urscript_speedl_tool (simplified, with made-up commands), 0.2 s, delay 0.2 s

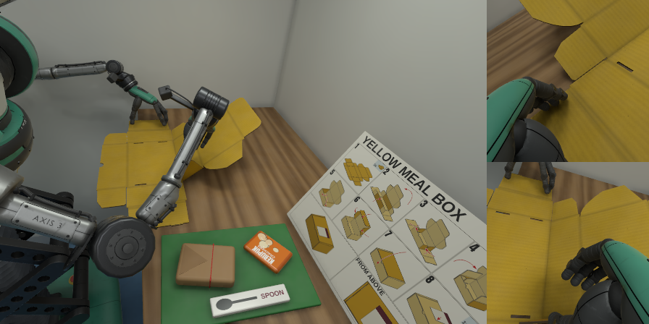R -108 440 653, -29 95 -6, 1 7 100, 42, tips 15 18 125, 21 75 125, 4 75 125, -12 76 122, -28 78 110. L -298 533 944, 8 97 -24, -99 5 -9, 96, tips 15 13 122, 21 -106 124, 4 -106 125, -12 -107 121, -28 -104 102. Base. Camera 1350, 8 58 81, 99 -13 0

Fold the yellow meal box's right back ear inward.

right: speedl(in_tool([0.031, -0.003, 0.013, 0.08, 0.05, -0.58]), a=5)
right: rq_move(143)
right: set_thumb([0.000, 0.000, 0.000])
right: set_index([0.000, 0.000, 0.000])
right: set_middle([0.000, 0.000, 0.000])
right: set_ring([0.000, 0.000, 0.000])
right: set_little([0.000, 0.000, 0.000])
left: speedl(in_tool([0.000, 0.000, 0.000, 0.00, 0.00, 0.00]), a=5)
left: rq_move(18)
left: set_thumb([0.000, 0.000, 0.000])
left: set_index([0.000, 0.000, 0.000])
left: set_middle([0.000, 0.000, 0.000])
left: set_ring([0.000, 0.000, 0.000])
left: set_little([0.000, 0.000, 0.000])
set_base([0.000, 0.000, 0.00])
